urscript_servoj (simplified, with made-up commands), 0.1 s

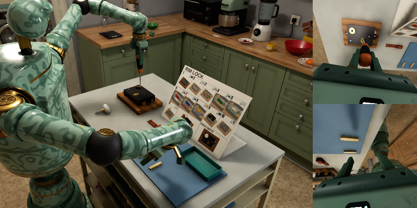R joints 91 30 -105 72 -84 99 -141, 460 -140 99, -47 34 -82, -58 -82 -1, 70. L joints -23 129 19 96 150 -87 66, 445 416 267, -1 -1 -100, 39 -92 0, 28. Torso joints 387. Base. Camera 421 -904 797, 7 85 -52, 100 -8 0
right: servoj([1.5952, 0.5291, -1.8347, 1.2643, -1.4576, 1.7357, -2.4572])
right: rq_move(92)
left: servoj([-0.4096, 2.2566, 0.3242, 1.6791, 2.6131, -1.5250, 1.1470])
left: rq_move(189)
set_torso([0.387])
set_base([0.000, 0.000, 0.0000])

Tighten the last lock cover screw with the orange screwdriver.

right: servoj([1.5928, 0.5277, -1.8349, 1.2616, -1.4574, 1.7346, -2.4585])
left: servoj([-0.4568, 2.2879, 0.3436, 1.6616, 2.6161, -1.4845, 1.6004])
left: rq_move(255)
set_base([0.000, 0.000, 0.0002])
